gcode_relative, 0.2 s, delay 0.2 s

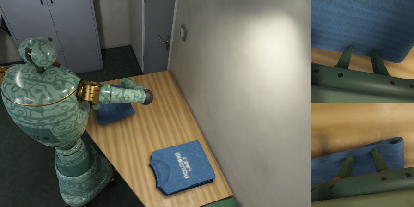R 378 -326 31, 0 0 -100, -82 -57 0, 45. L 244 -127 29, 0 0 -100, -81 -58 0, 45. Base. Camera -693 -660 1381, 63 8 -77, 18 -98 5

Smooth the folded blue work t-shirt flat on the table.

T1 G91 G1 X0.3 Y-0.2 Z-1.8 A0.0 B0.0 C0.0 S41.8
T2 G91 G1 X-0.6 Y0.1 Z-2.3 A0.0 B0.0 C0.0 S41.6
